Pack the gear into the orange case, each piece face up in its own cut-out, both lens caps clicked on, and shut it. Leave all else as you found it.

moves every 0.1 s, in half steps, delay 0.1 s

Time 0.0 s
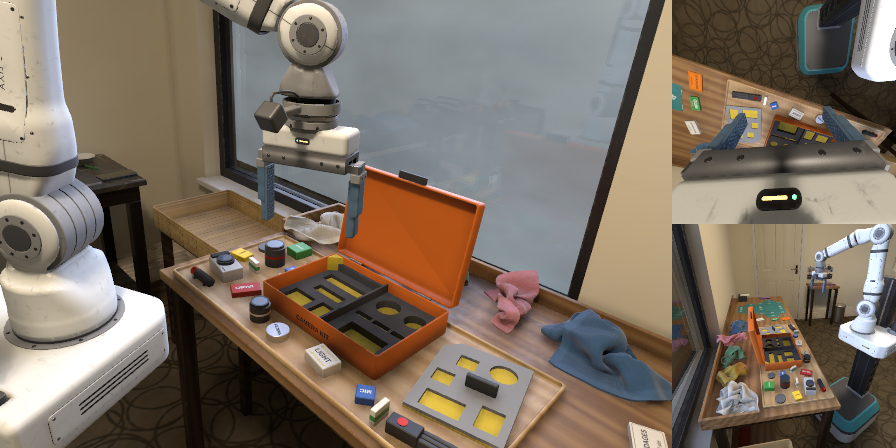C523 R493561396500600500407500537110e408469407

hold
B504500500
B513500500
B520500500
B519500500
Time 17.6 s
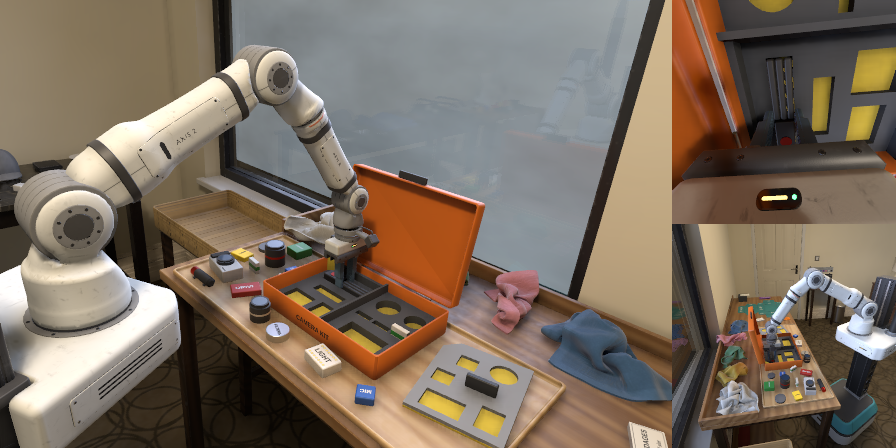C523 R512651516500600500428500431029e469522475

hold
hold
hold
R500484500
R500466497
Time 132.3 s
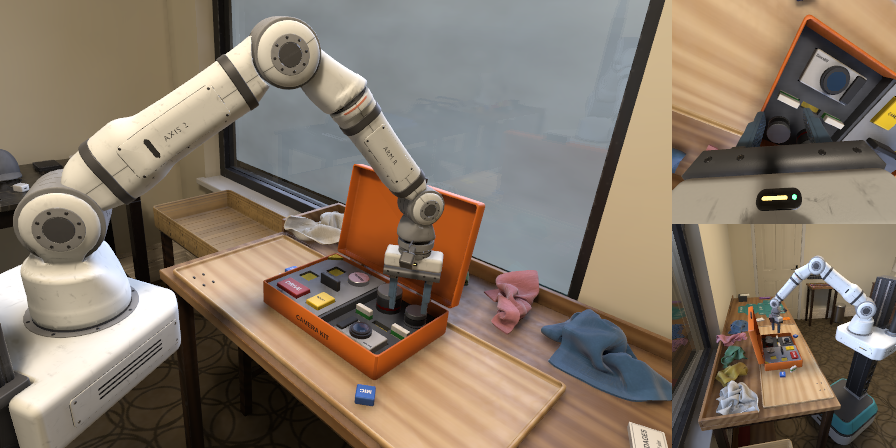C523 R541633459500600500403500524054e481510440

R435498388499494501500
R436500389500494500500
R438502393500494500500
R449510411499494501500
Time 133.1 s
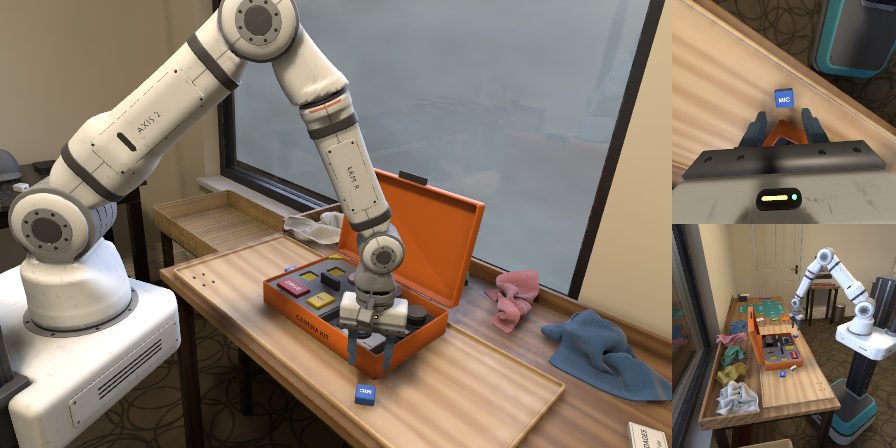C523 R521640423500600500401500517050e476499420

R501530499
R500512500
hold
R500500500
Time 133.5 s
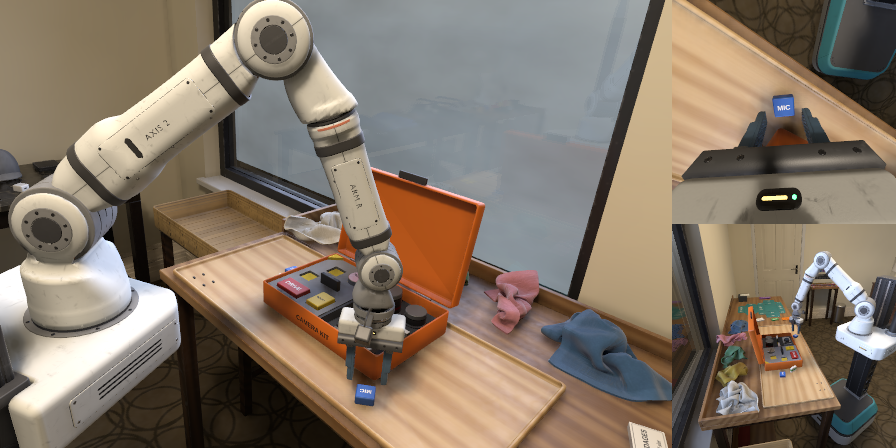C523 R521646423499600500401499517050e480504420

R500500500
hold
R501506501
R500514500500498500500
R500528500
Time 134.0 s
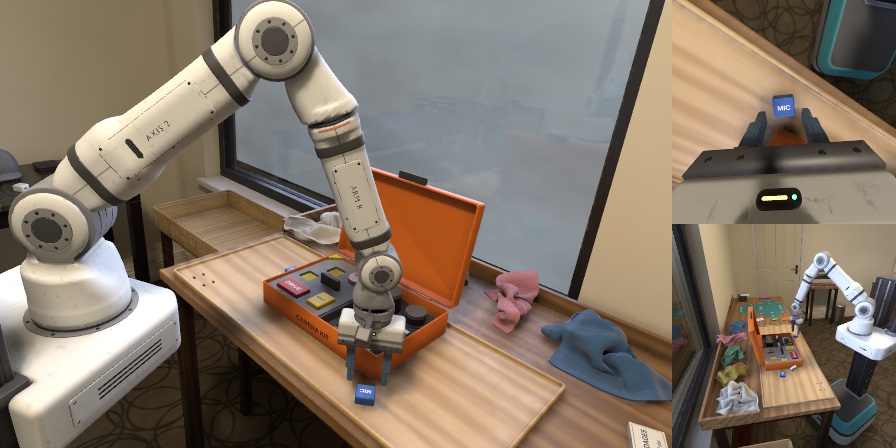C523 R521647423499600500401500517050e481505420

R500540500
R500534500
R500520500501498499460
R500508500501498499460
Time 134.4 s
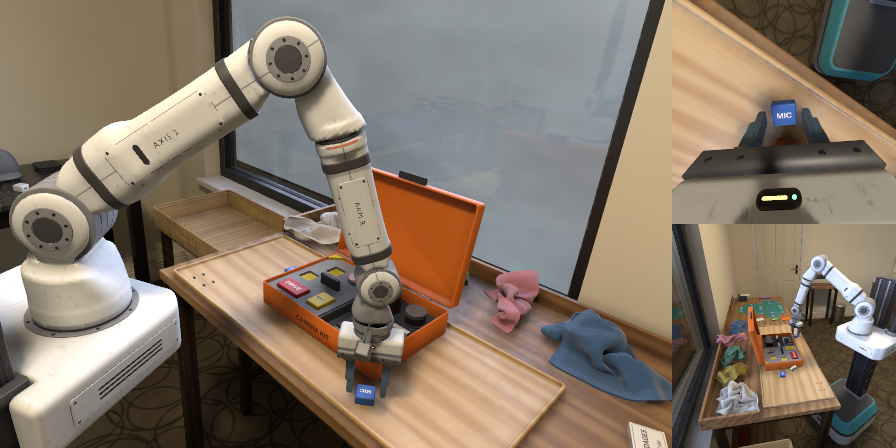C523 R521654423500600500401500516050e485510420

R500504500500500500460
hold
R500500500500500500460
hold
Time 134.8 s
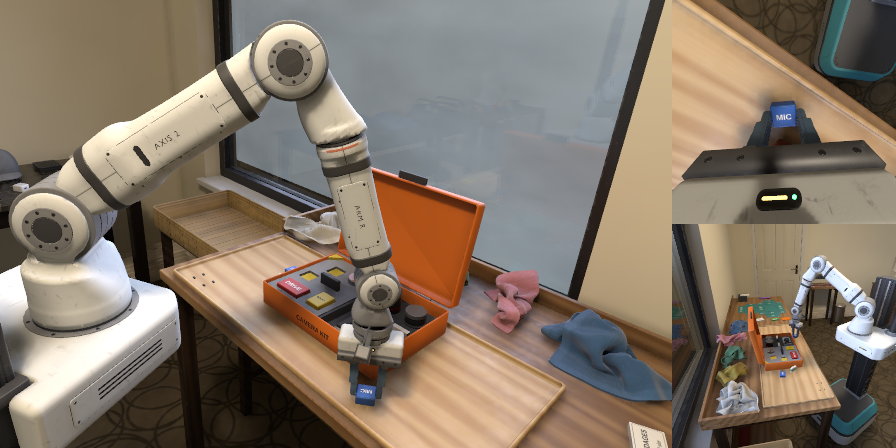C523 R521655423500600500401500516035e485511420

hold
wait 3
R500486500
R499468501
R499436504500502500500
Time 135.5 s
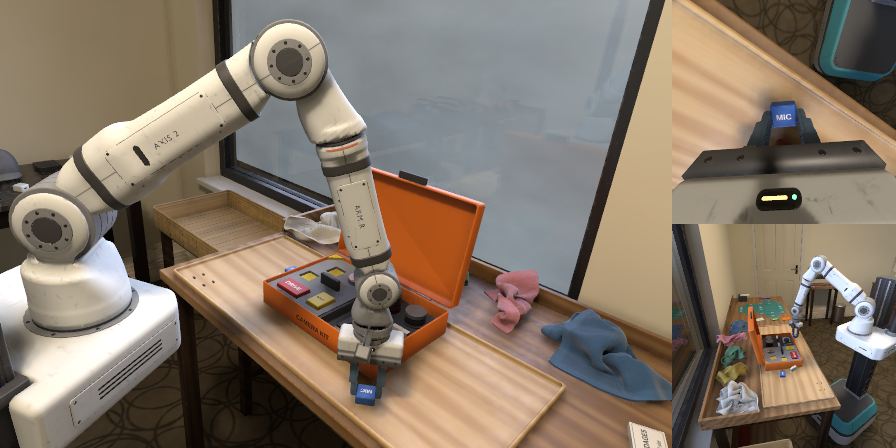C523 R521654423500600500401500516035e485510420

R498410514500504500500
R495402544500510500500
R487414578499516501500
R484444611500520503500
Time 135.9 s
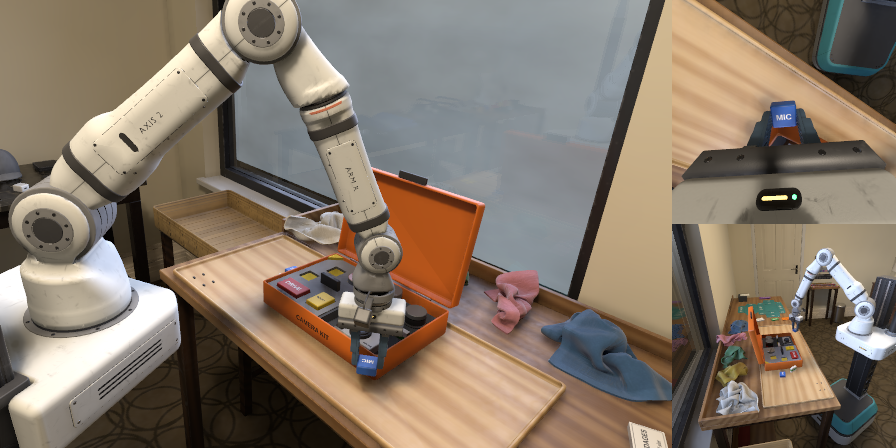C523 R520637427500600500402500519035e475498422

R482474628501524501500
R481494638500526500500
R480500639500526500500
R478502641503526500500
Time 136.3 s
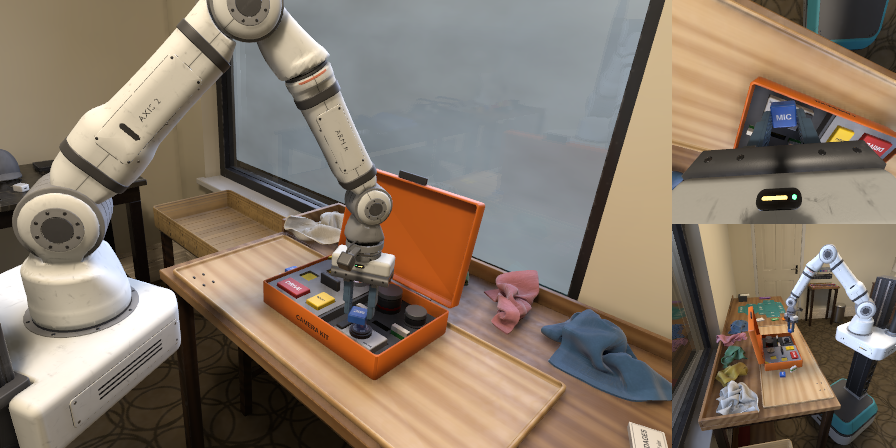C523 R516629453500600499407500536035e467494436

R480502639503526500500
R481500641501524501500
R481502641501524501500
R481502641501526499500
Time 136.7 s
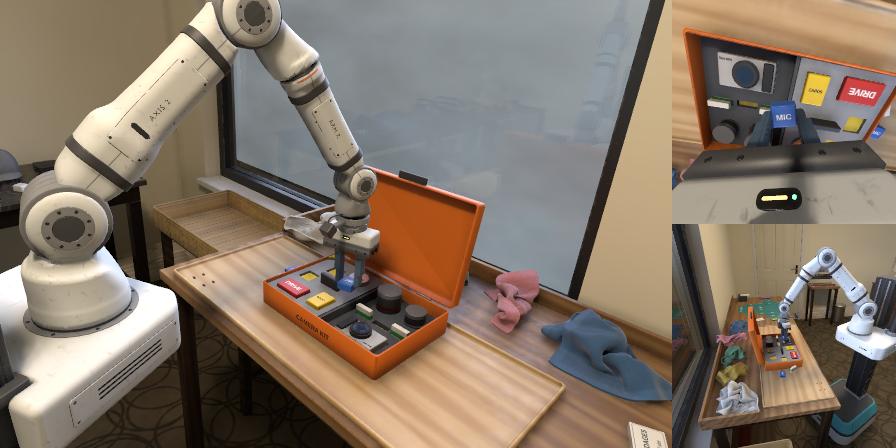C523 R512629483500600499415500553035e464498452

R481502635501526499500
R483500621501524501500
R487506600501520501500
R492526561501512499500
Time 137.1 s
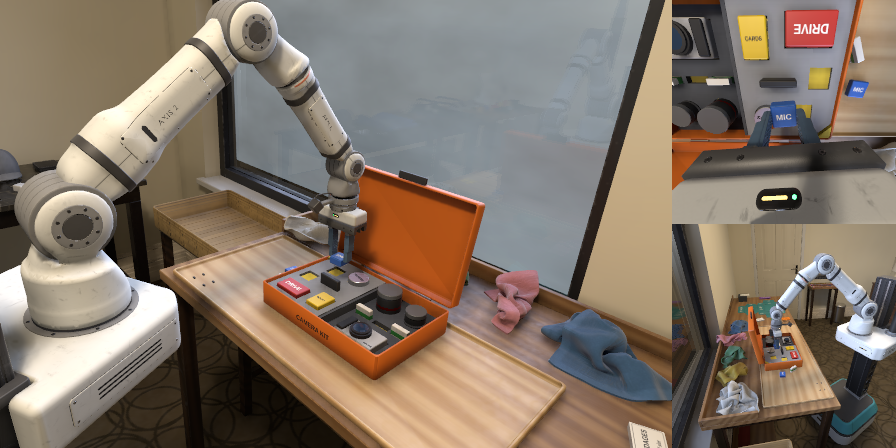C523 R507629511500600499426500568035e461505467

R495544526501506499500
R500544506
R501532499
R501518499
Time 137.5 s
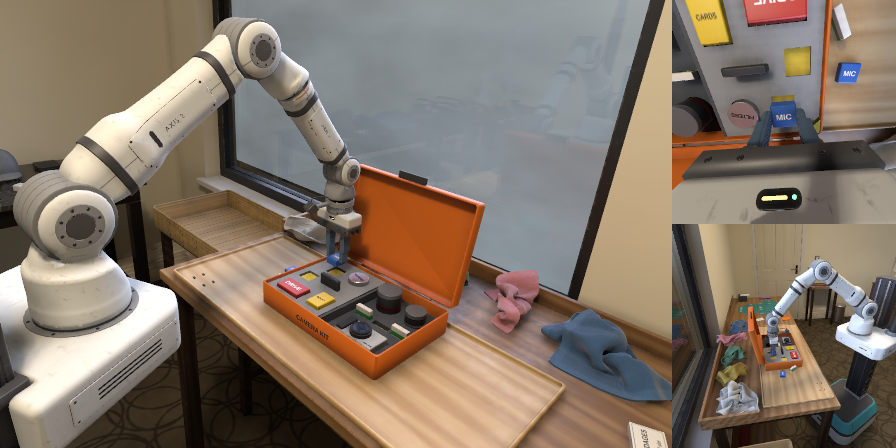C523 R506637520500600500431500572035e462512473

hold
hold
hold
R499502499
R499506499
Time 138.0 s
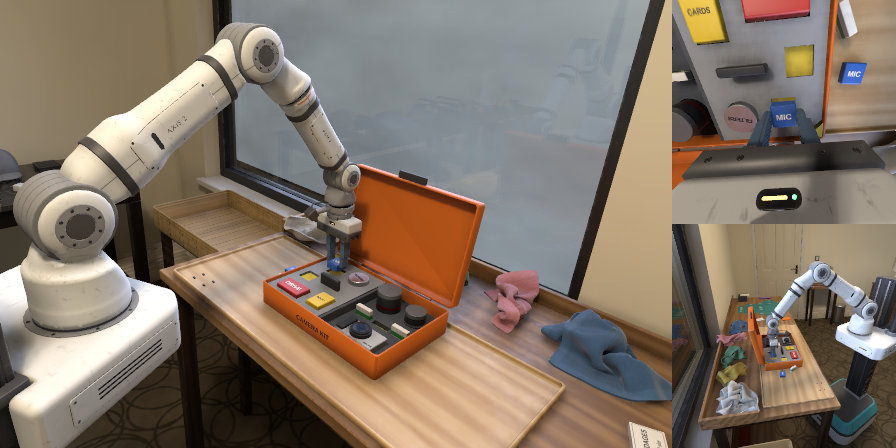C523 R506639520500600500431500572035e463513474

R499508499
R500510500
R500510500
R500510500
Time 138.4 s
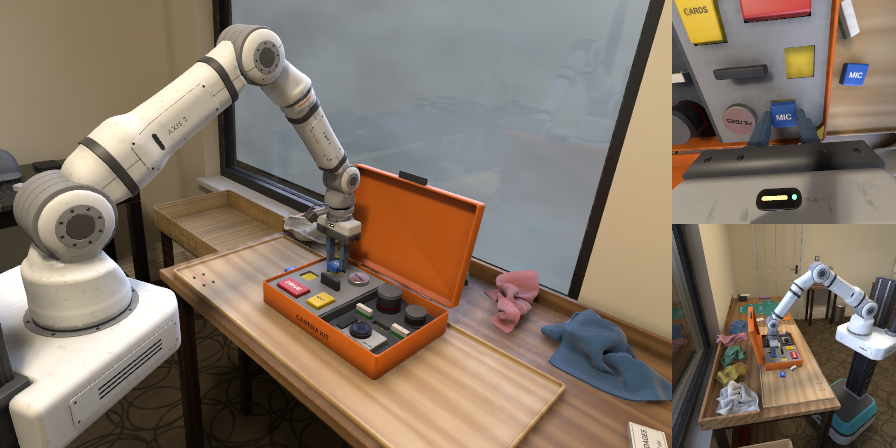C523 R506641520500600500431500572035e463514474

R500508500
R500508500
R500508500
hold
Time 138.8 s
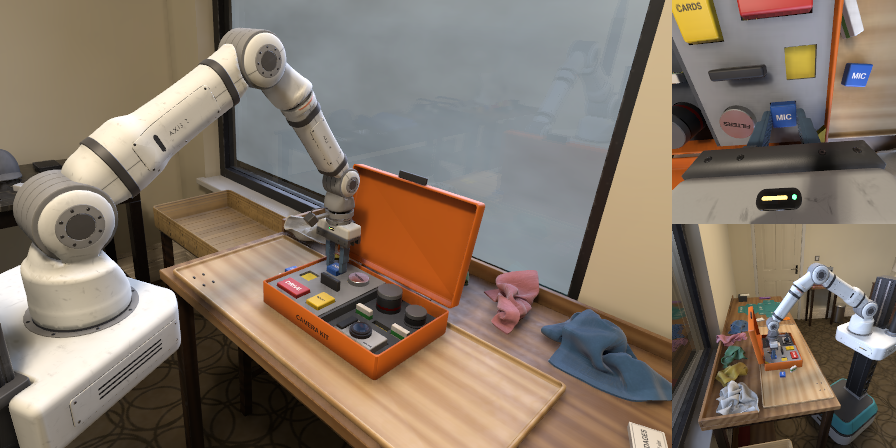C523 R506643520500600500431500572035e464515475

hold
hold
R500500500500500500510
R500500500500500500507
hold
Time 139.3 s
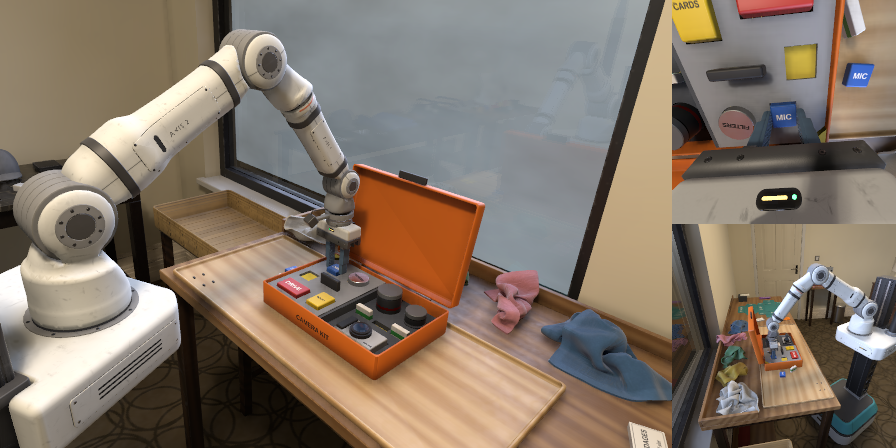C523 R506643520500600500430500572037e464516475

hold
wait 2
R499484499
R496468502
R479464511500504500500
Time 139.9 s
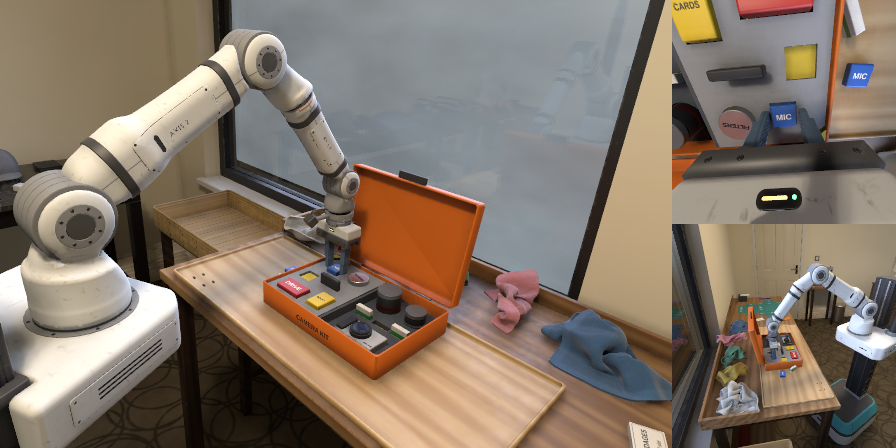C523 R506642520500600500430500572042e463515475

R457472523500506500508
R422484543500510500500
R399494556500512500500
R396500556500512500500
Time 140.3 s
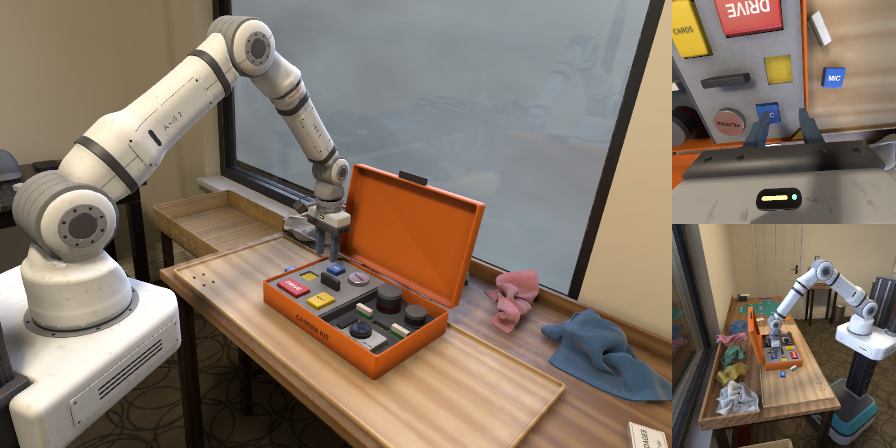C523 R497636525500600500434500575043e457510476

R413504547501512501500
R444524528
R474542514
R493546505499500501500
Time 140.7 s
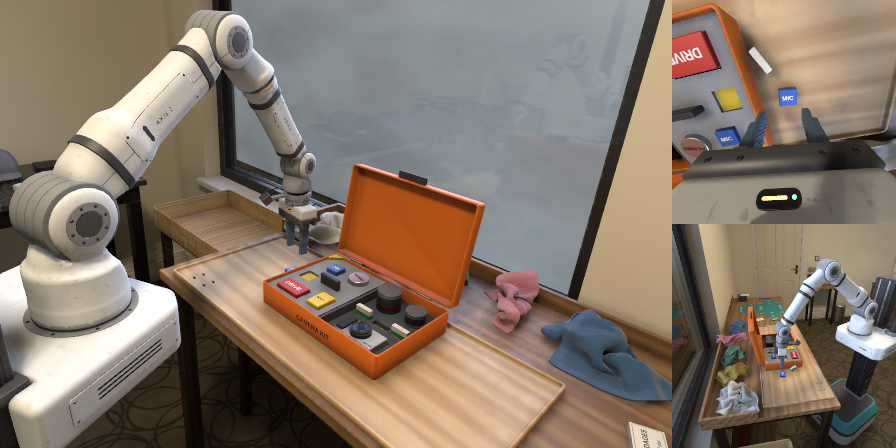C523 R479638534500600500440500580050e447510483

R499534501
R500516500
hold
hold
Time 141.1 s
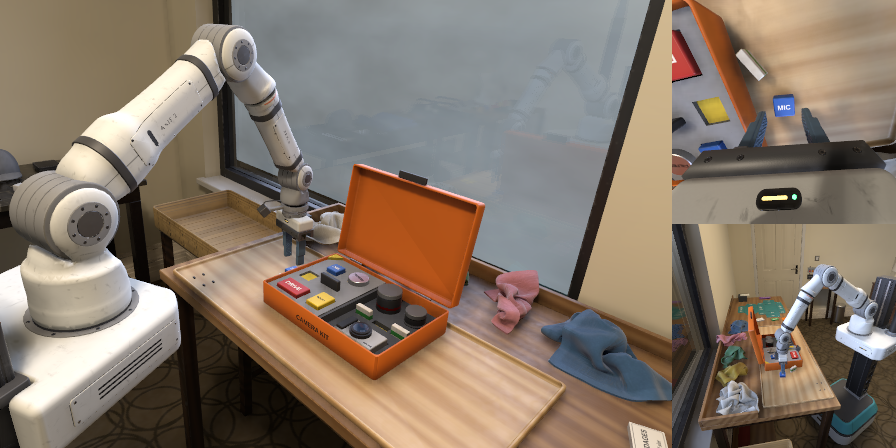C523 R478646535500600499440500580050e449515486

R501506499
R500516500
R500530500
R500538500
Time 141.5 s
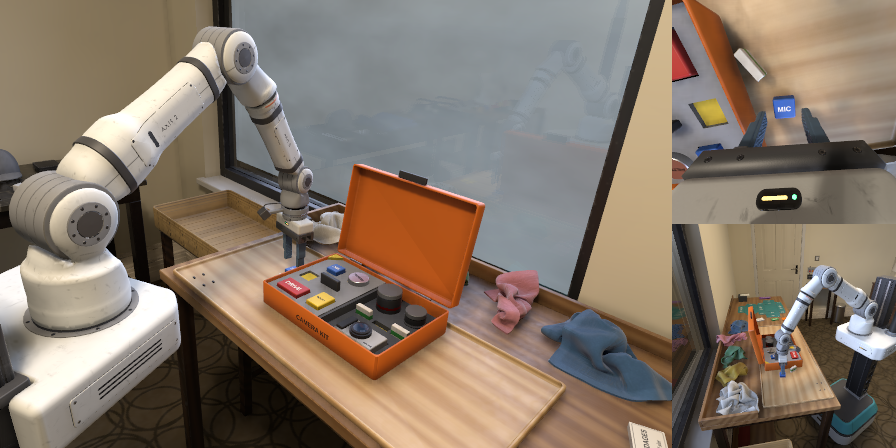C523 R478648535500600499440500580050e449516487

R500534500
R500522500501500499460
R499510499501500499460
R500502500500500500460
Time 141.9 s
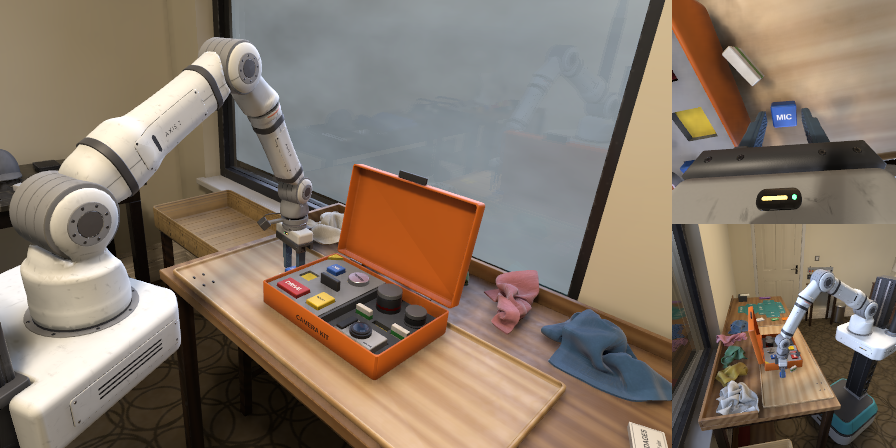C523 R478655535500600500440500580047e450520489

R500498500500500500460
R500498500500500500490
R500498500500500500490
R500500500500500500490
hold
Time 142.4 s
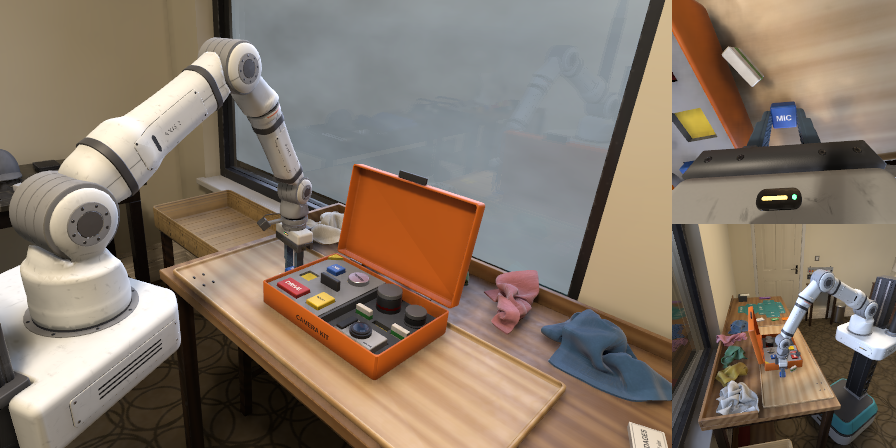C523 R478655535500600500440500580035e450520489

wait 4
R500484500
R501466499
R504436493
R509412481500498500500
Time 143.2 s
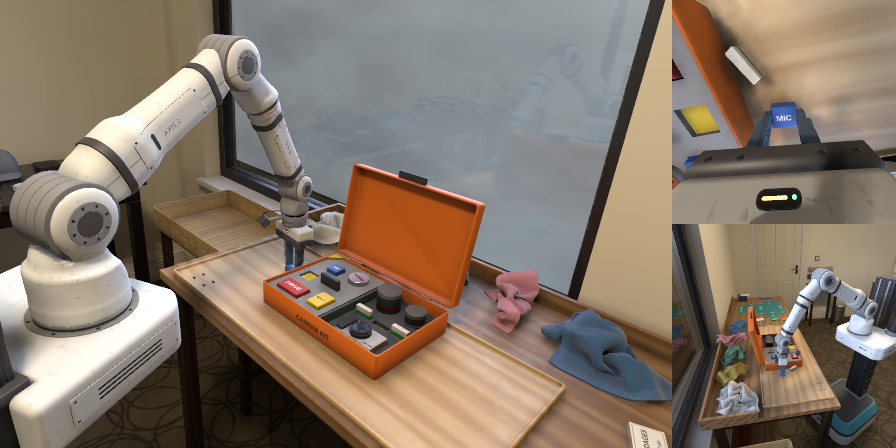C523 R478651535500600500440500580035e450518488

R525410452500492500500
R537430422499488501500
R546462409499486501500
R543488415500486500500
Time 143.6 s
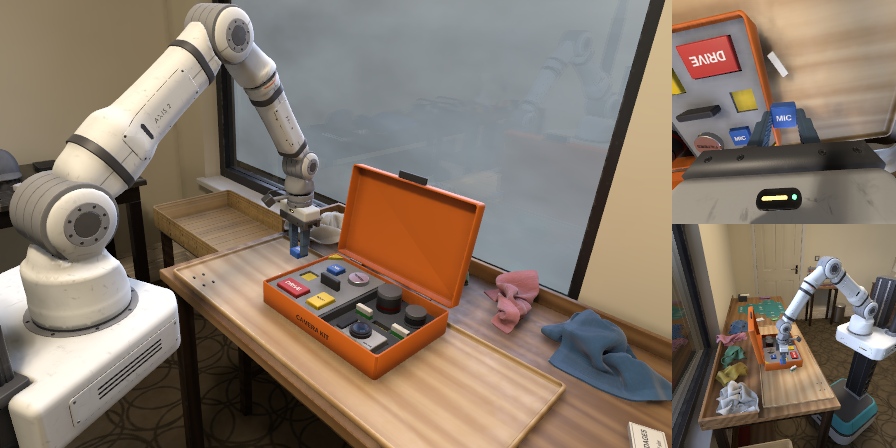C523 R483634525500600500436500577035e449505477

R529512442
R513528471499496499500
R504532493
R500526500
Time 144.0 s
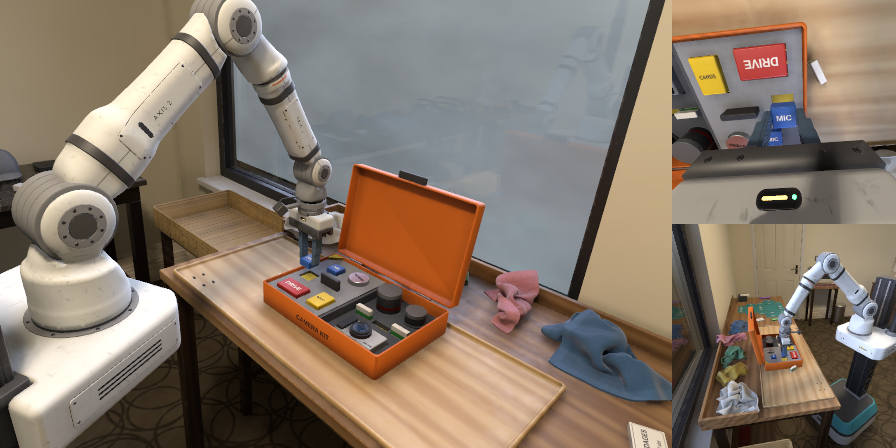C523 R489635513500600500431500572035e454502471

R500514500
hold
hold
hold
